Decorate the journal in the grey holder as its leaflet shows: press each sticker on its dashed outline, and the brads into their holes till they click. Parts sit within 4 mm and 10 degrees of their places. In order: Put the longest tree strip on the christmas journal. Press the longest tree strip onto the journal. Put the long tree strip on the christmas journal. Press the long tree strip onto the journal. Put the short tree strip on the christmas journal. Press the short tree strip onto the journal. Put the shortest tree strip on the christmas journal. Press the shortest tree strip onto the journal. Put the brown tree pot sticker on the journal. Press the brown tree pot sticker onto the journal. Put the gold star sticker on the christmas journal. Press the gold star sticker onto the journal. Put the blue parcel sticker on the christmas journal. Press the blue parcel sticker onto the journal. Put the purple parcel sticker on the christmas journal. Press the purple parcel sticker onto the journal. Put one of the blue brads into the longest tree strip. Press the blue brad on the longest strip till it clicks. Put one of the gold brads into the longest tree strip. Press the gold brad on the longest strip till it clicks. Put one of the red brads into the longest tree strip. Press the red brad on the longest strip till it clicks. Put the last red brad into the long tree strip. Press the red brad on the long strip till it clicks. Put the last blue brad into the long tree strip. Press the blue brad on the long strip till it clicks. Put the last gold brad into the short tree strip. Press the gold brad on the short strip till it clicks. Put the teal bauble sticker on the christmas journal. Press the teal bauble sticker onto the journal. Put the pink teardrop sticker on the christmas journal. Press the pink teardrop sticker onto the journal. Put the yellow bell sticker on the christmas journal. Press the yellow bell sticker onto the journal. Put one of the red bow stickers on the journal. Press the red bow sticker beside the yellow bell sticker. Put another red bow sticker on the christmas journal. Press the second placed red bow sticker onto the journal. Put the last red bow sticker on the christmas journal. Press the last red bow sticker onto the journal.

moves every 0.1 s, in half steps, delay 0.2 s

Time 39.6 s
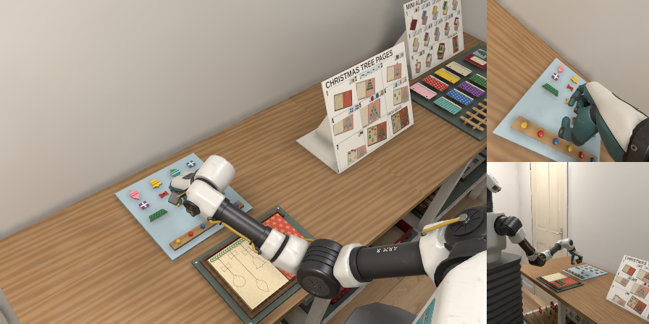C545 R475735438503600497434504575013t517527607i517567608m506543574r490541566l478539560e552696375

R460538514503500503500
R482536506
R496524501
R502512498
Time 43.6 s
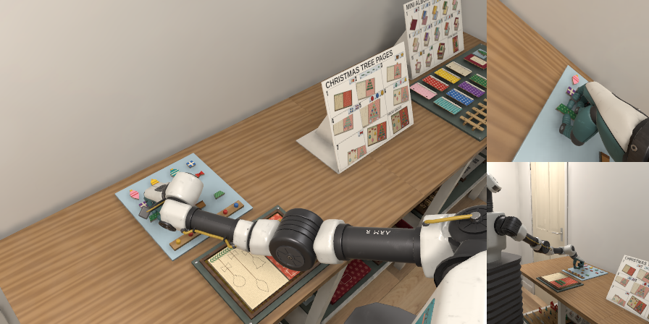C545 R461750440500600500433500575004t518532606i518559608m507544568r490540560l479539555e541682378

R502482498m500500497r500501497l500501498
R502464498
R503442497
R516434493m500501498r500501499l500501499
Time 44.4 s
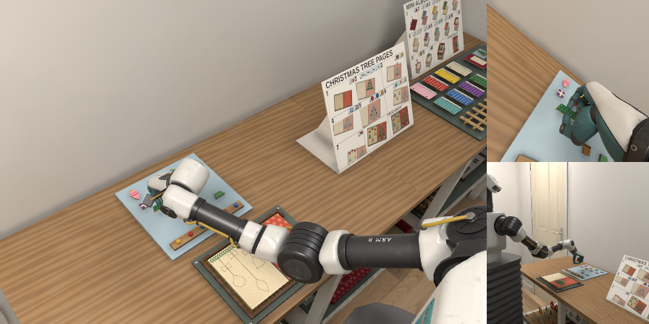C545 R466737439501600500434501575004t518533606i518559608m507545563r490542557l478541552e547690376

R614494474493502492500
R618498475493500492500
R616498474493500494500
R616498474493502494500
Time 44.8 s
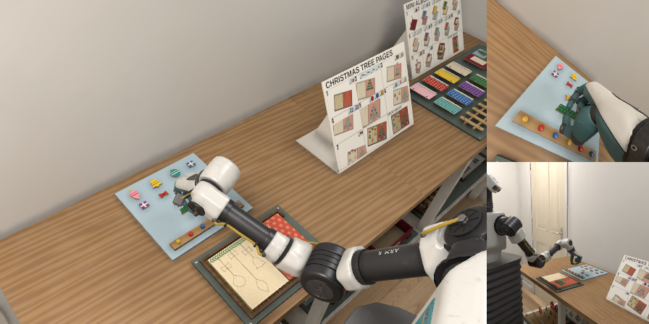C545 R489734435504600495434506575004t518533606i519559608m507545563r490543556l478542551e565706373

R616498474493502492500
R616498474493500492500
R616498474493500492500
R616498474491502494500
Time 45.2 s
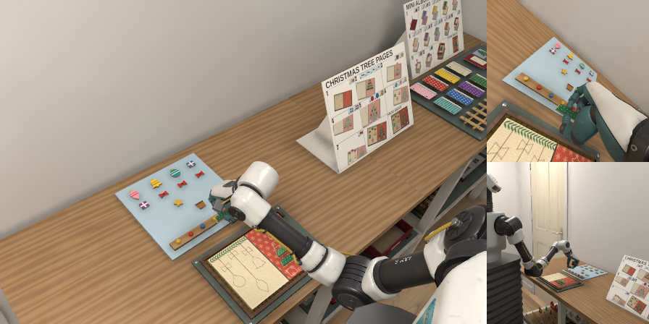C545 R512734429507599491435511575004t518532606i519559608m507545563r490543556l478542551e585714373

R618500475491502494500
R616502476493502494500
R597516478495500495500
R565536483495500495500
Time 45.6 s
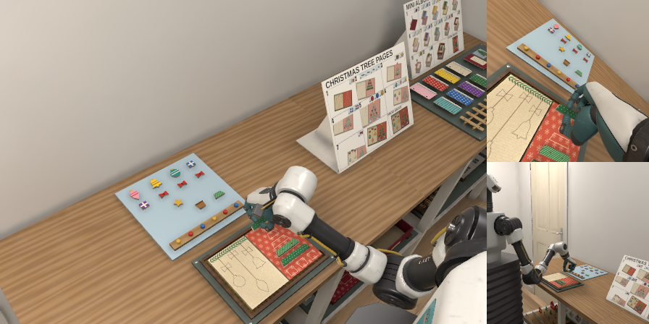C545 R532734425510599487436516575004t518532606i519559608m507545563r490543556l478542551e604715377

R533542491
R511534496
R500518498
hold
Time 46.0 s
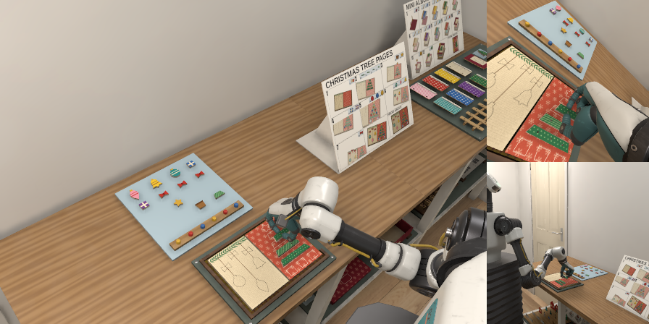C545 R545741422513598485436520575004t518532606i519559608m507545563r490543556l478542551e624711380

R498500500
hold
hold
hold
hold
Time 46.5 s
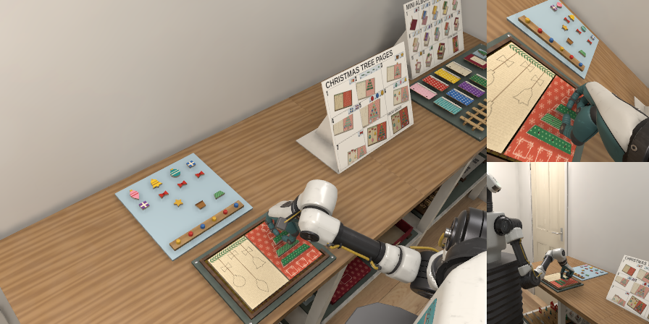C545 R545743422513598485437520575004t518532606i519559608m507545563r490543556l478542551e624712379

hold
R496498499
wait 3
R498506498500502500500
R498514498
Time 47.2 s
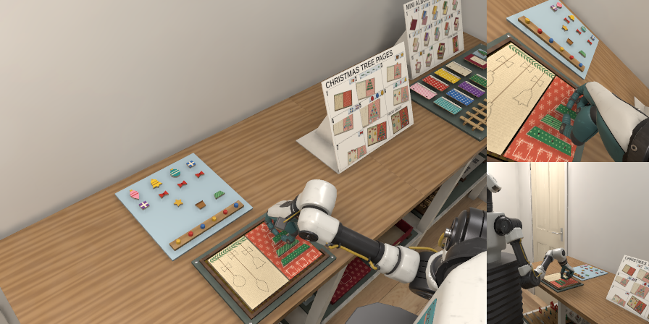C545 R544743423513598485437520575004t518532606i519559608m507545563r490543556l478542551e624712379

R498516498500502500500
R500512498t500503499i500494497
Rt500501500i500498499
Rt500499500i500501500
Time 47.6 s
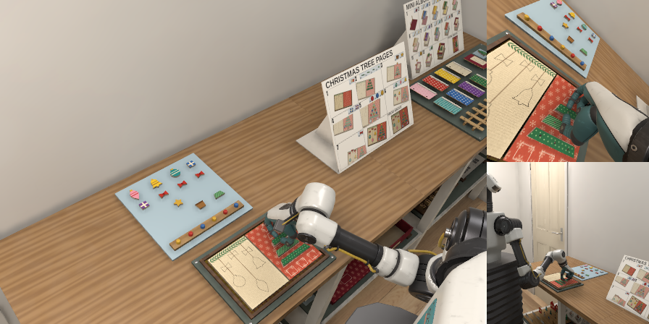C545 R544746422513598484438520575004t518532607i519559608m507545563r490543556l478542551e623713377

Rt500496501i500503500
Rt500496500i500504500
Rt500498499
Rt500500499
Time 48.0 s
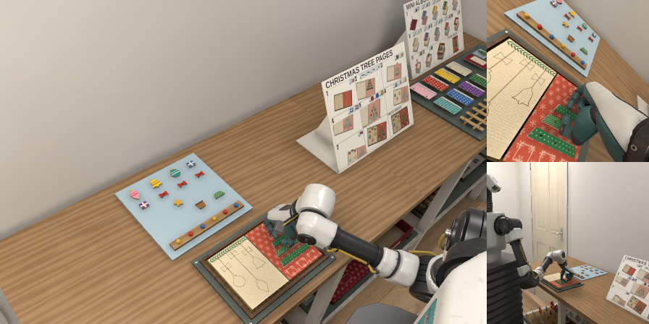C545 R544746422513598484438520575009t518529607i519561608m507545563r490543556l478542551e623713377

Ri500502500
hold
R498488498
R503478495
R512480484i500501500m500499504r500498502l500499501
R522492474i499501500m500499506r500498506l501498505
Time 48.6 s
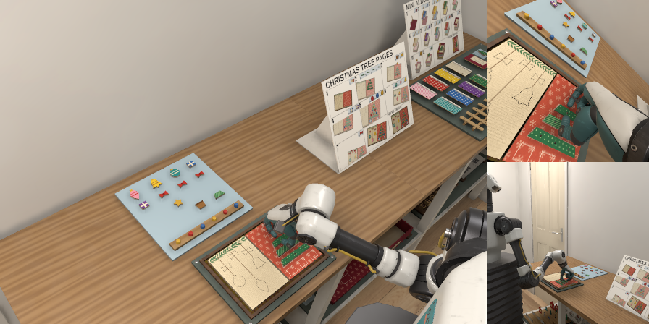C545 R544746422513598484438520576010t518529606i519564608m507545563r490543556l478542551e623713377

R517504479i499500500m500500507r500500505l500499503
R506510489m500500506r500500503l501499505
R499510496m500500505r500500502l501499504
Rr500500502
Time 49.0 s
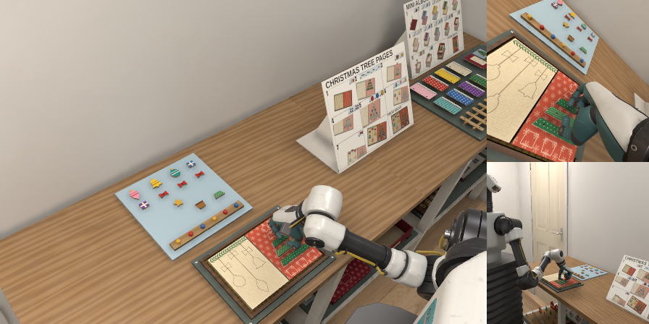C545 R548744419512598485438520576010t518529606i518565608m507544570r490541561l478540555e628712376

Rr500500502l500500502
Rr500500502l500500501
Rr500500502
R500498498
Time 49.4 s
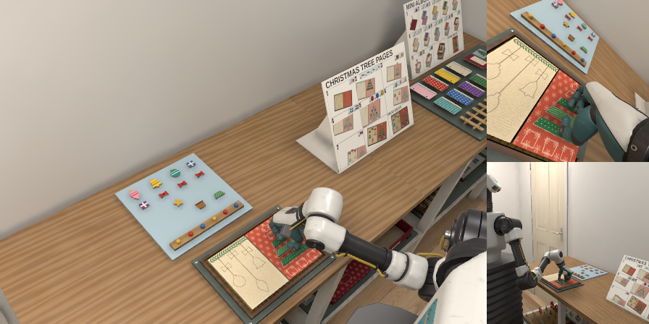C545 R547745419512598485438519576010t518529606i518564607m507544573r490541564l478539559e628712375

R500490498i500501501r500499501
R498472500t499498500i499504501r500499501
R493450503i499503500
R475444521502500502500i500501500m500500501l501500501
R450458549505500505500
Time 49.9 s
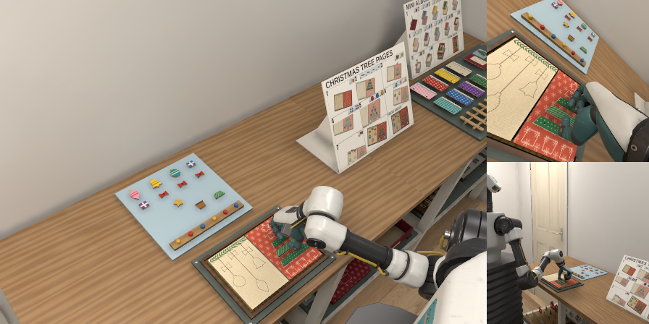C545 R548742419513598485438520576012t517528606i517566608m507544573r490540566l478539559e628711379

R429476571507498506500
R419488579509498506500
R419494579509498506500
R419496579509498506500
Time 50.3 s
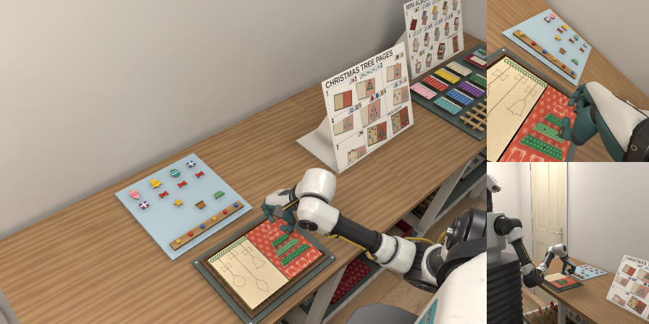C545 R539735428510599487437516576013t517527606i517566608m507544574r490540566l479539560e619711384

R421498579510498508500
R421498579510498508500
R423498579510498508500
R421498579510498508500
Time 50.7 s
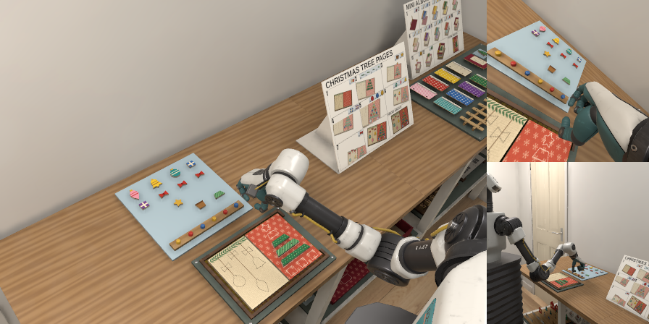C545 R521735446505600493435509575013t517527606i518566608m507544574r490540566l479539560e595709389

R432510567509498506500
R453528547507498506500
R474540525
R492534508
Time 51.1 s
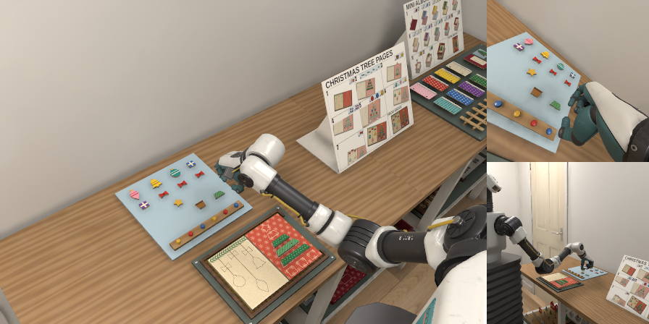C545 R506736461501600498433503575013t517527606i518566608m507544574r490540566l479539560e580703392

R498522500
hold
R501502496502500500500
hold
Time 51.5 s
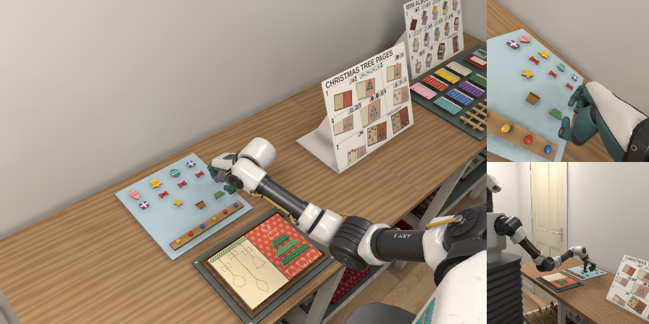C545 R504743464500600499433501574013t517527606i518566608m507544574r490540566l479539560e579703392

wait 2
R500496498
hold
R497502495
R490512488
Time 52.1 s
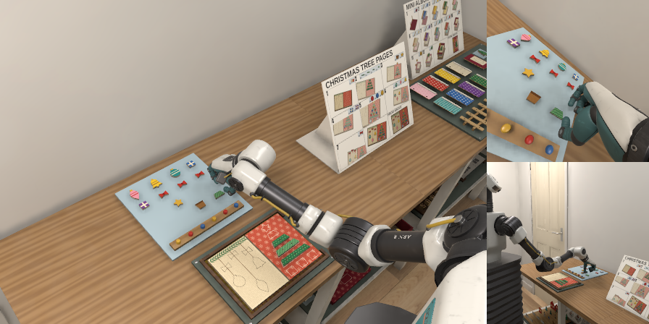C545 R504743464500600500433500574013t517527606i518566608m507544574r490540566l479539560e579703391

R489522485
R492524490
R497522495
R501518496
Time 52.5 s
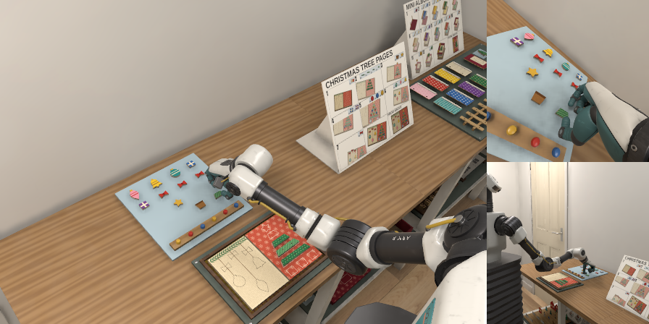C545 R502746462500600500433500574013t517527606i518566608m507544574r490540566l479539560e577703390

R503510497
R503504497
R500498498
hold
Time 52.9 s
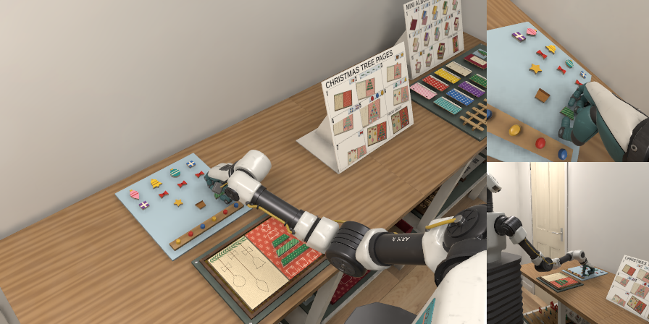C545 R502750462500600500433500574013t517527606i518566608m507544574r490540566l479539560e577704389

Rt500505500i500495500
hold
Ri501495500
Rt501498500i501495500
Ri500495500
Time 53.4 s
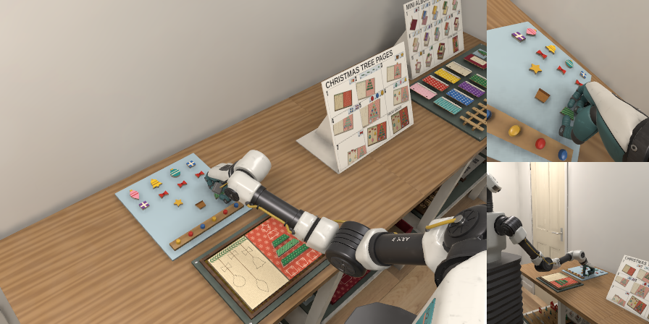C545 R502750462500600500433500574008t517530607i518562608m507544574r490540566l479539560e577704389

Ri500495500
Rt500500499i500499500
Rt500504499i501498499m500500499r500500499l500500499
Rt500507498i501496497m500500497r500500497l500500497
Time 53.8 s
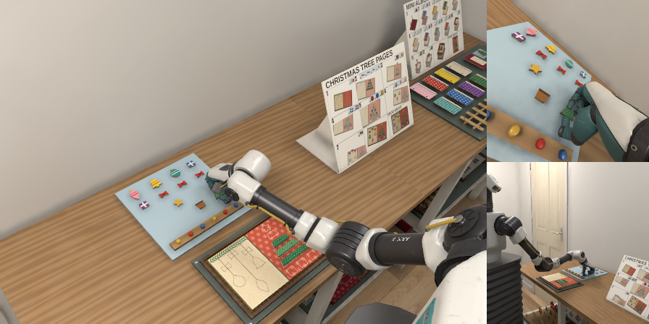C545 R502750462500600500433500574008t518528607i518558608m507544574r490540566l479539560e577704389

Ri501495497
Ri501494497m500500497r500500497l501500497
Rt500505498i501493497m500500497r500500497
Rm500500497l501501498
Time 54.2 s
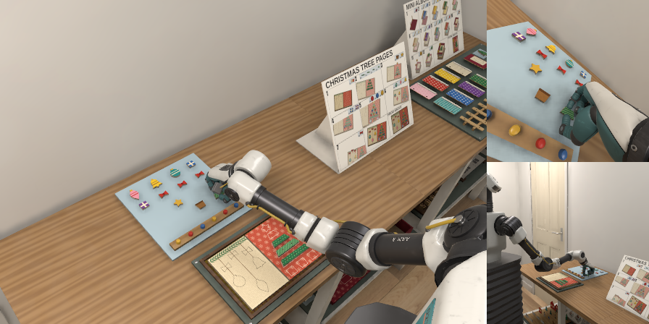C545 R502750462500600500433500574004t518532607i519558608m507544571r490540563l479539557e577704389

Rm500500497r500500497l500500498
hold
R500496498m500500497r500501497l500500498
R500488498500502500500
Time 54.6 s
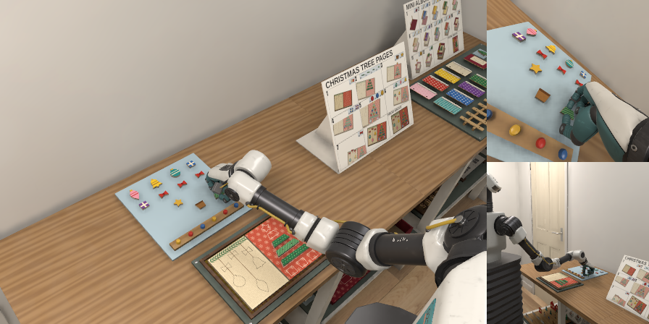C545 R502750462500600500433500574004t518532607i518559608m507544567r490540560l479540554e577704389

R500476498m500500497r500501498l500501498
R500454498
R508436493
R529434471498500498500m500501499r500501499l500501499
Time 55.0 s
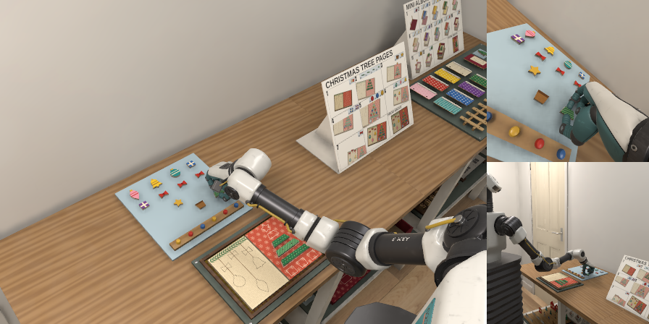C545 R502746462500600500434500575004t518532607i518559608m507544564r490541557l478541552e577704389

R554448448495500495500
R575468430492500492500
R585486422490502492500r499502499
R588496417490502492500
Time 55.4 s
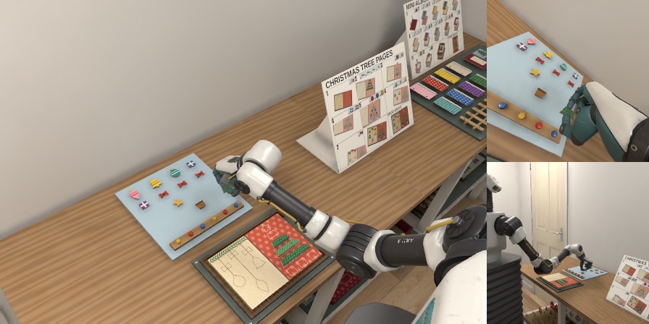C545 R511736454502600498434503575005t518532607i518559608m507545563r490542556l478542551e587707389

R588498417490502492500
R585498418490502492500
R583502422490502492500
R567516437492500492500
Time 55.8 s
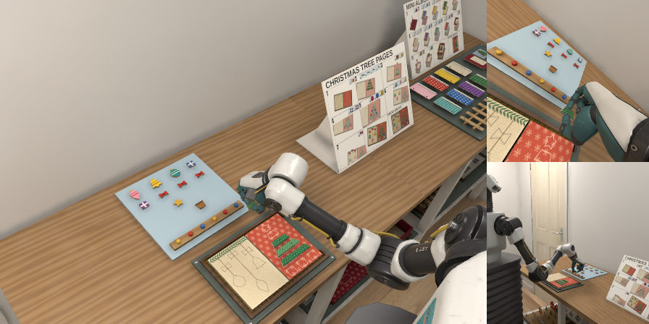C545 R529736438508599491436511576005t518532607i518559608m507545563r490543556l478542551e606711385

R547530455493500494500
R524532476
R508526490
R501516496
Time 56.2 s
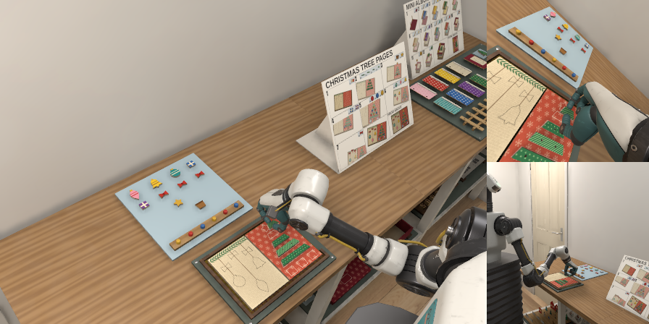C545 R539740428511599488436517575005t518532607i518559608m507545563r490543556l478542551e617712382

hold
hold
R498498498
hold
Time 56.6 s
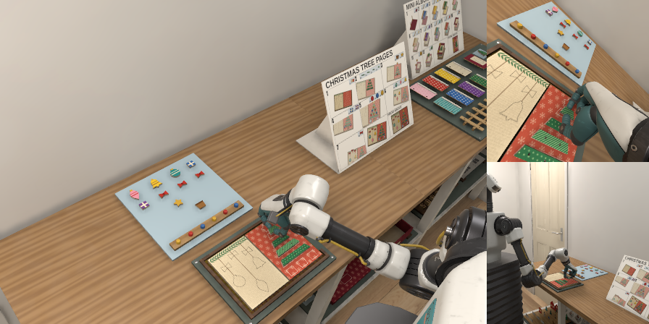C545 R539743428511599487436517575005t518532607i518559608m507545563r490543556l478542551e619712380

hold
R498506500
R498512498500498500500
R498514498
R500510498t500503498i501494497
R500506498t500501499i500498499
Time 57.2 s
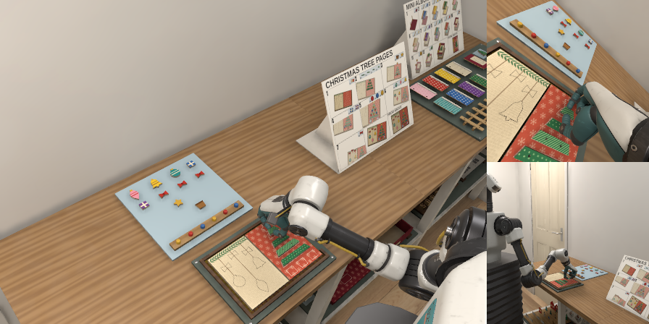C545 R539745428511599487436517575005t518532607i518559608m507545563r490543556l478542551e618713379

Rt500499500i500501500
Rt500496501i500503500
Rt500495501i500504500
Rt500497500
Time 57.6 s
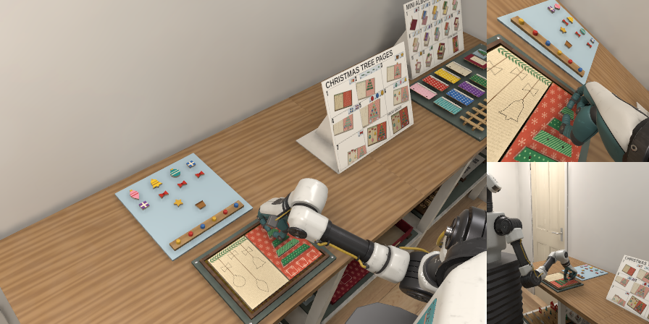C545 R539746428511599487436517575006t518531607i518560608m507545563r490543556l478542551e619713379

Rt500500499i500503500
hold
R500496500i499502500
R500486498
R503478495i499502500m500500501r500499501l500500501
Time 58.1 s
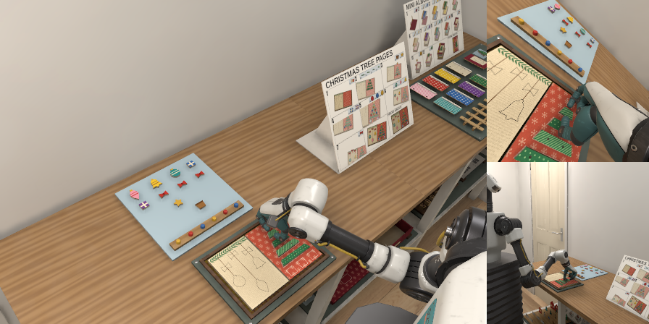C545 R539746428511599487436517575011t518528607i518563608m507545563r490543556l478542551e619713379

R514480485t500501500i500501500m500499505r500498504l500499504
R522490474m500498507l500499503
R519504478i500499500m500499507r500499506l501498505
R508512490m499500506l500500503
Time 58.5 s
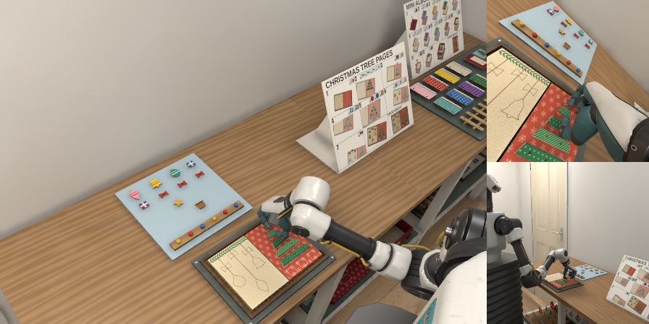C545 R541744427511599487436517575011t518529607i517565608m507544565r490542557l478541552e620712380

R500510498r500500504l500500503
Rl501500502
R498504498r500500502l501500501
Rl501500501
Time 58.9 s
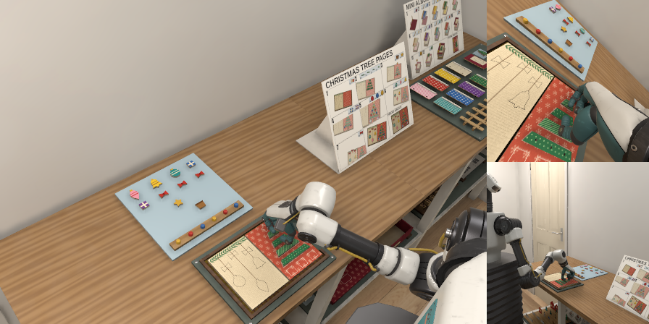C545 R543745424511599487436517575009t518529607i518564607m506543573r490541564l478540557e624712378

Rr500499501l500499501
hold
R498498498i500502502
R498490498l501500500
R498476498t499496500i499507501
R498454498i499505500
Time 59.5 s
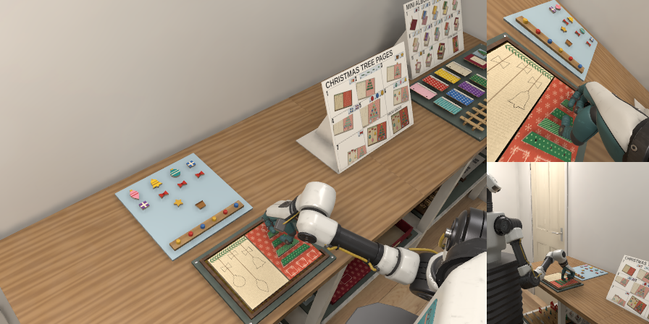C545 R543745424511599487436517575009t518529607i518564608m506543573r490540566l478539559e624712378

R490444510i499502499
R473446531502502500500
R461462547503504503500
R456480550503506503500
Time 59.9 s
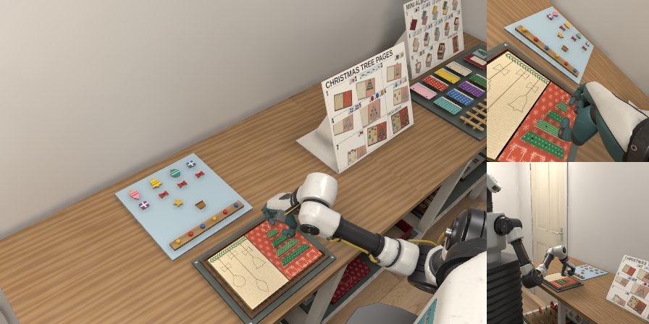C545 R541735427511599488436516575016t517526607i517569608m506543574r490540566l479539559e621710384

R462492543503504503500
R473496529503504503500r500500501
R486496515
R495498505
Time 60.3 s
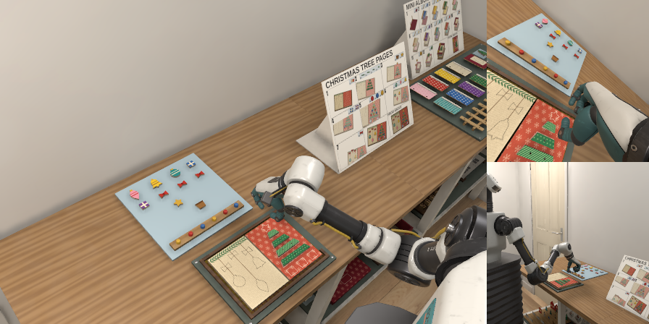C545 R534733436509599489438514577016t517525607i517569608m506543574r490540566l479539559e612710388

hold
hold
hold
B497499505
B487497520
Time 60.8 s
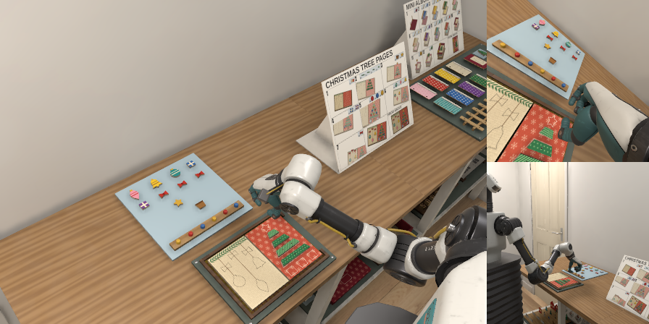C545 R533733437508599490439513578016t517525607i517569608m506543574r490540566l479539559e611710388

B475495537
B467493548
B466493550
B472494542
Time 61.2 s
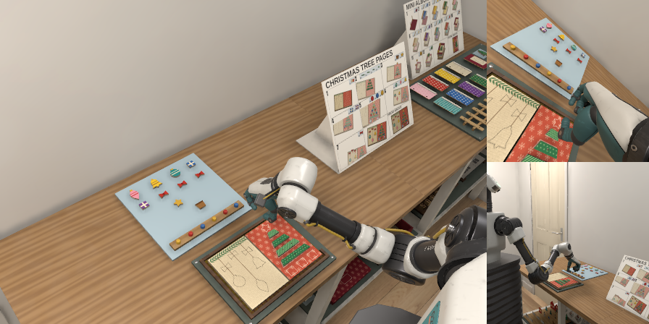C545 R530734432509599490434514574016t517525607i517569608m506543574r490540566l479539559e612710388

B483496525
hold
hold
hold
